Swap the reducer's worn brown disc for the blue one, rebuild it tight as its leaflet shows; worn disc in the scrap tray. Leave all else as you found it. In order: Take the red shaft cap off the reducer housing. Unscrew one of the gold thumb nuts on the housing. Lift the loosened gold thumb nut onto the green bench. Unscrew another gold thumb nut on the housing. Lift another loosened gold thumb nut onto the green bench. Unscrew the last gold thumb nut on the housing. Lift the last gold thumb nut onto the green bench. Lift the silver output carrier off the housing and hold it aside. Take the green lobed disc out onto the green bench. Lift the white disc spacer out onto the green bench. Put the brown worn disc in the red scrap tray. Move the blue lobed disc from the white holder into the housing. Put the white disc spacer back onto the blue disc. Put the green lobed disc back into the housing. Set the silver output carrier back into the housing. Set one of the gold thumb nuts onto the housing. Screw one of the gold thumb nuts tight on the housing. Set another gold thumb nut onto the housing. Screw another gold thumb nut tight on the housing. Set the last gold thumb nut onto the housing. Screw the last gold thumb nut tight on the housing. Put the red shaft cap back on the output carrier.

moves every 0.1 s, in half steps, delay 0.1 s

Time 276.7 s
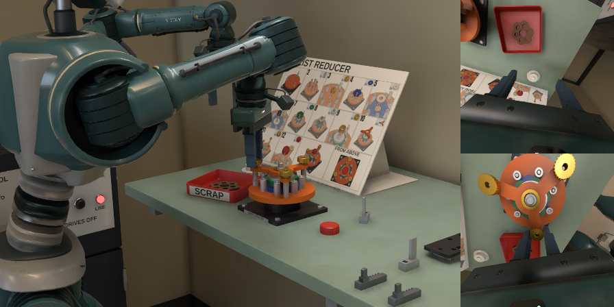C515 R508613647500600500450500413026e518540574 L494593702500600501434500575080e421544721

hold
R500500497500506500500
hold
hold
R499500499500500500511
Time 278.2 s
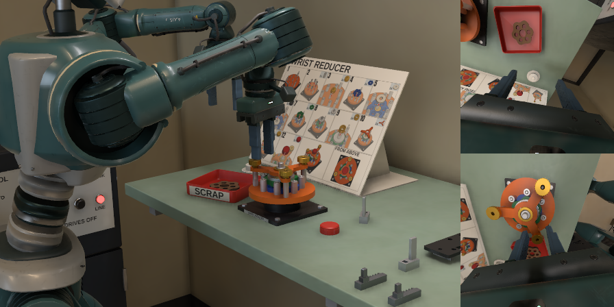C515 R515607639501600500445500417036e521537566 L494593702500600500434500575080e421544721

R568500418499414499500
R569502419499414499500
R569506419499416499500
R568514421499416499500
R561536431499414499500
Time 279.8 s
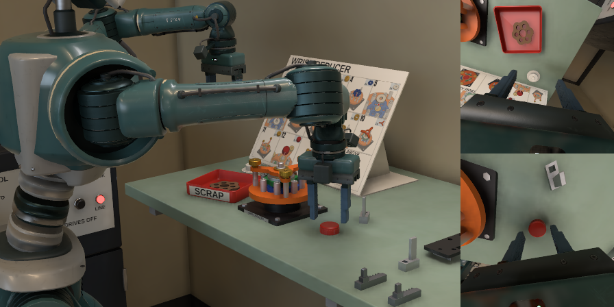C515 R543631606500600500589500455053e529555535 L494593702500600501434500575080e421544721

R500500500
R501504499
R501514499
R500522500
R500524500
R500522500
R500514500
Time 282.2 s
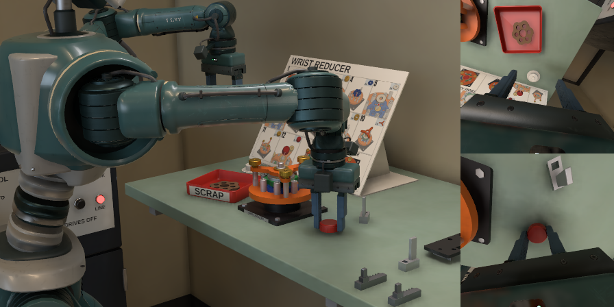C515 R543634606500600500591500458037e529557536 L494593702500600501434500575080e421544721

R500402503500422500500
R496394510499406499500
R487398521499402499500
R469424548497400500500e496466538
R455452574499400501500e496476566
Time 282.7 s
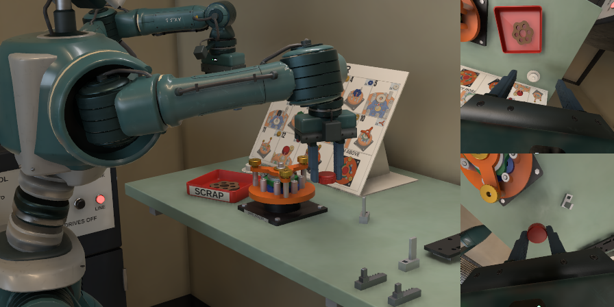C515 R542609609501600500595499530037e529547534 L494593702500600501434500575080e421544721

R447480591499400501500
R444494596500402500500
R442502595501404499500
R445506589501408499500
R458516568500426500500
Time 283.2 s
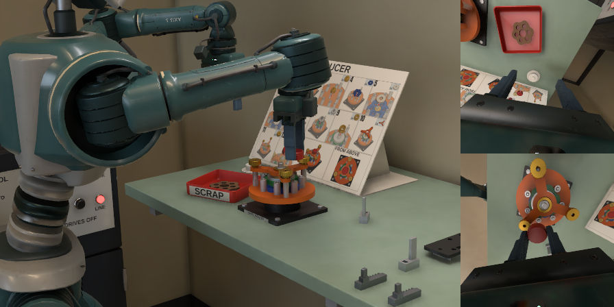C515 R527605632500600500537500593037e527545555 L494593702500600501434500575080e421545721

R475522543500448500500
R490516518501474499500
hold
R500500500
R500500500500500500500
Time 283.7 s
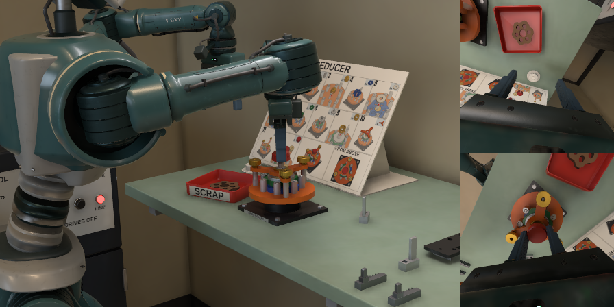C515 R523608640500600500505500600037e524548565 L494593702500600501434500575080e421545721

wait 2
R501502499
R501504499
R500508500
R500512500
R500514500
R500514500
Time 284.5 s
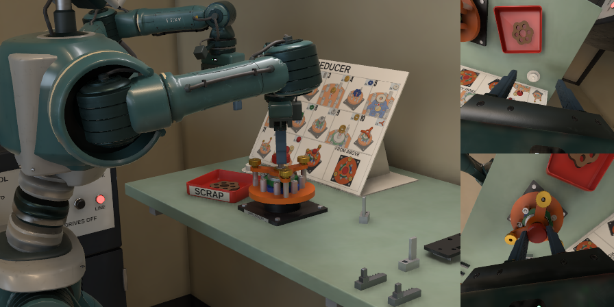C515 R523610640500600500505500600037e524549565 L494593702500600501434500575080e421545721

R500514500
R500514500
R500514500
R501518499
hold
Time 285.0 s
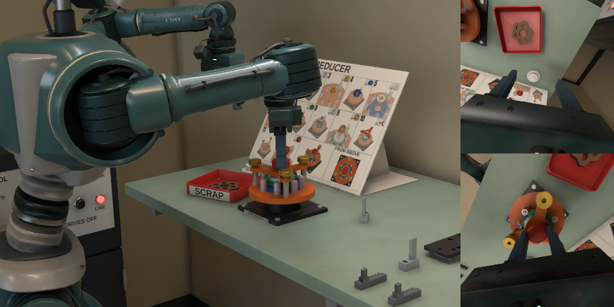C515 R522612640500600500505500600037e524550565 L494593702501600501434500575080e421545721

hold
R501510499
R501504499
R503498500
R503494500
R500492500
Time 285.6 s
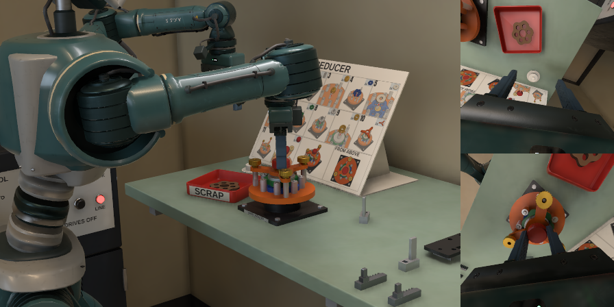C515 R523612640500600500505500600037e524550565 L494593702500600501434500575080e421545721

hold
R500496500
hold
hold
R500502500
R500506500500500500513
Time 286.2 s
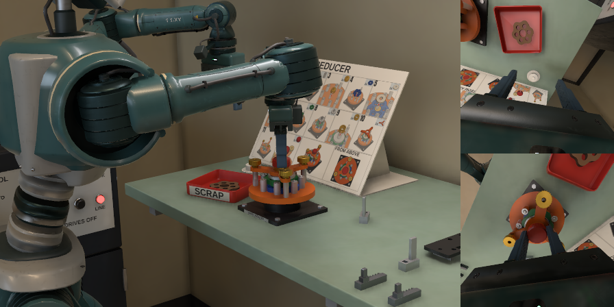C515 R523611640500600500505500600037e524550565 L494593702500600501434500575080e421545721

R500506500
hold
hold
R500496500
R499478499
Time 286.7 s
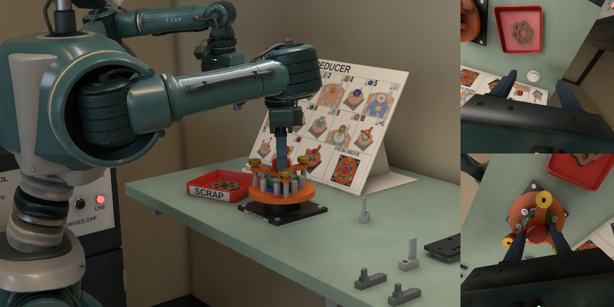C515 R523612640500600500505500600050e524550565 L494593702500600501434500575080e421545721

R500454500
R500424500
R500404497
R506400480
R513410459499500501530
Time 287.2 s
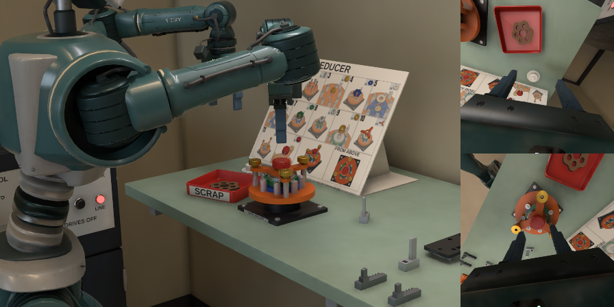C515 R523595639500600500505500600050e523543565 L494593702500600501434500575080e421545721

R520442429e510466434
R527474405
R531494392
R531500395
R524500416
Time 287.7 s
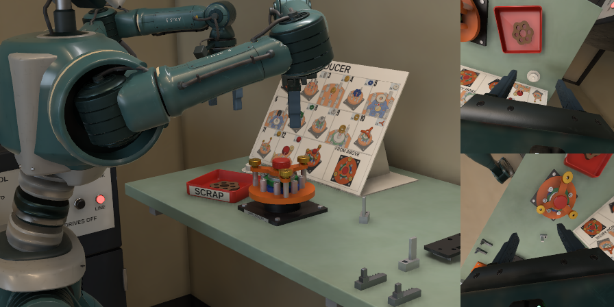C515 R529584618500600500505500600080e526537546 L494593702500600500434500575080e421544721

R518502442
R510502470
hold
hold
hold
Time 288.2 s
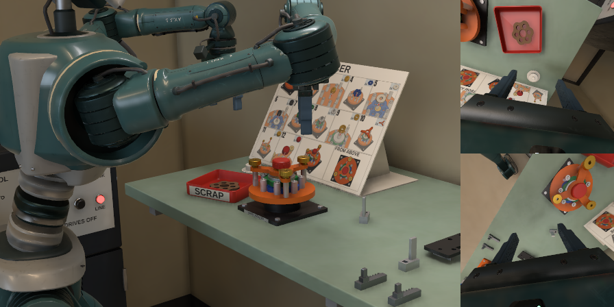C515 R532585607500600500505500600080e527538533 L494593702500600500434500575080e421544721

hold
hold
hold
hold
hold
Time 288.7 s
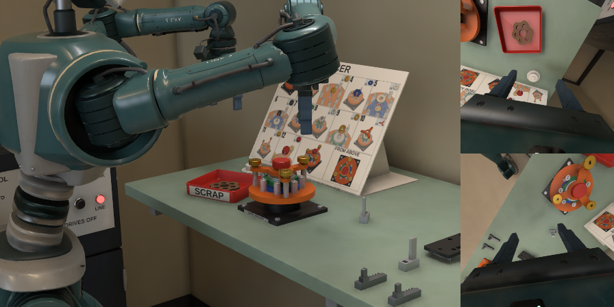C515 R532585607500600500505500600080e527538533 L494593702500600501434500575080e421544721

hold
hold
hold
hold
hold
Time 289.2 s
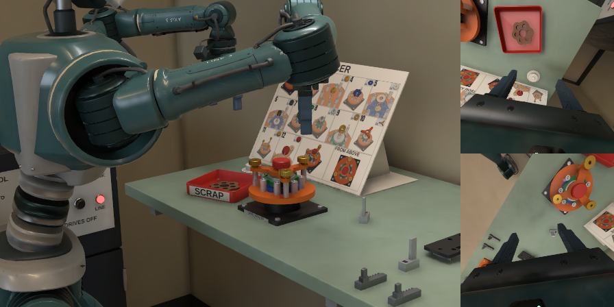C515 R532585607500600500505500600080e527538533 L494593702500600501434500575080e421544721

done
